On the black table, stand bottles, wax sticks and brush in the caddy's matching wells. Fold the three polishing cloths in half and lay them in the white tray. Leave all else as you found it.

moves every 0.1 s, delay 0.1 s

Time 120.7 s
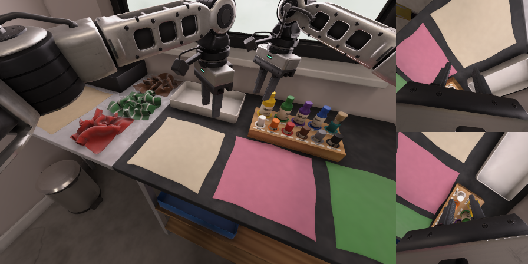C545 R548572359491600496459500591034e594532303 L509571341503600501458500591050e449524297 E492545

L504500501501498499500
hold
hold
hold
L500500500 B500500494
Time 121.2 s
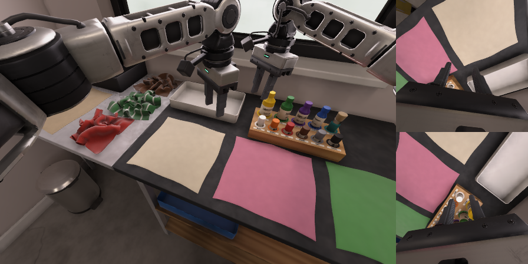C545 R547571360492600496456500590034e592532304 L511571341503600502456500590050e451524297 E492545

B500500485
B500500474
R501500500 L502500500 B500500463
R501500500 B500500453
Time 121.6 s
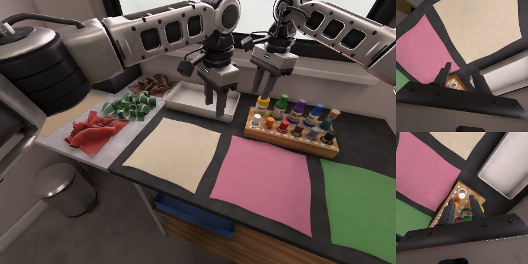C545 R547571359492600496456500590034e592532304 L511571341504600502456500590050e452524297 E492545

R502500500 B500500444
B500500437
B500500431
R500500499 B500500426
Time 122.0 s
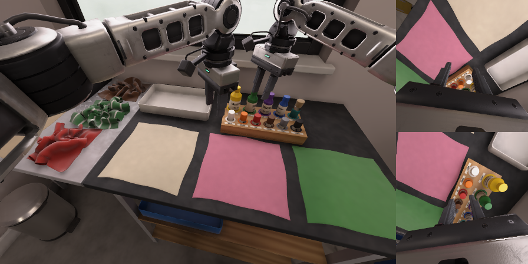C545 R547571360492600496456500590034e592532304 L511571341503600502456500590050e452524297 E492545

L501500500 B500500423
B500500421
B500500421
R500500500 B500500422
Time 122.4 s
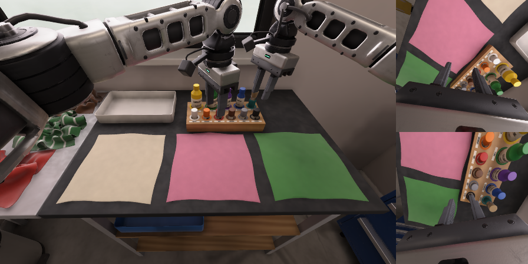C545 R547571359492600496456500590034e592532304 L511571341503600502456500590050e452524297 E492545

B500500425
B500500430
B500500436
B500500443
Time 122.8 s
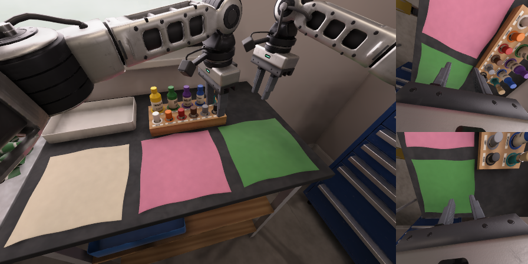C545 R547571359492600496456500590034e592532304 L511571341503600502456500590050e452524297 E492545

L499500500 B500500452
B500500461
R499500500 B500500471
L499500500 B500500482
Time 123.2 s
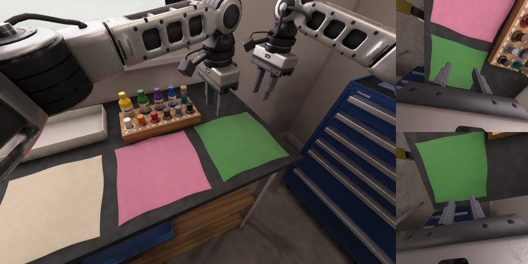C545 R547571359492600496456500590034e592532304 L511571341503600502456500590050e452525297 E492545

R498500501 L498500500
hold
hold
hold
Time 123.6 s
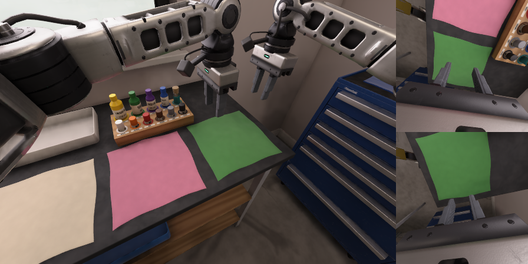C545 R547571360492600496456500590034e592532304 L511571341503600502456500590050e452525297 E492545

hold
R500504500500500500516 L500504500
R500508500 L500508500
R501516500 L500516501
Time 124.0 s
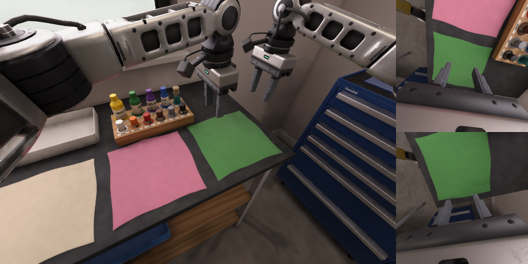C545 R547572360492600496456500590050e592532305 L511572341503600502456500590050e451525297 E492545

R501523500 L501523501
R501530500 L502529501
R502533501 L502533501
R502534501 L501534501
